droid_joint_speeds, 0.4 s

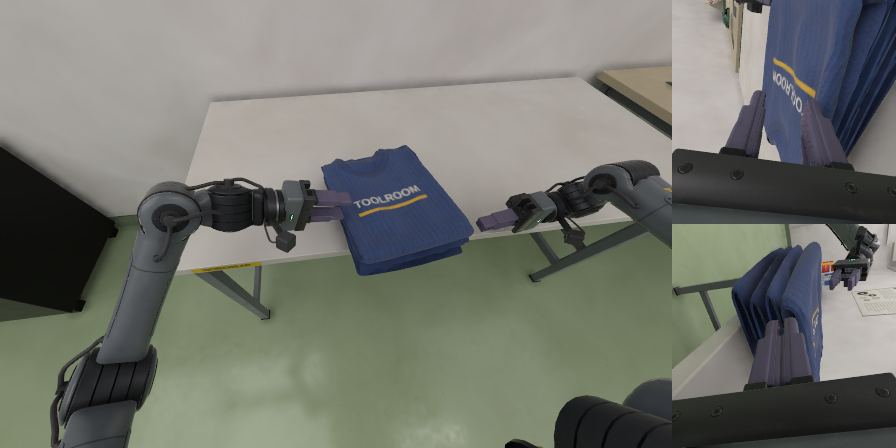R joints 105 99 -111 89 -73 76 101, 352 -464 871, 21 96 -21, 5 20 98, 4. L joints 60 12 -41 91 -69 6 147, 482 -145 944, -10 -93 -34, 4 34 -94, 36. Torso joints 197. Base. Head -23 57. Camera 224 -27 1317, 50 -21 -84, -39 -92 0

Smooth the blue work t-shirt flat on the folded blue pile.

[0.00, 0.00, 0.00, 0.00, 0.01, 0.00, 0.00, 0.92, -0.22, 0.11, 0.08, 0.54, -0.02, -0.15, 0.27, 0.62, 0.000, 0.000, 0.000, 0.000, 0.00, 0.00]
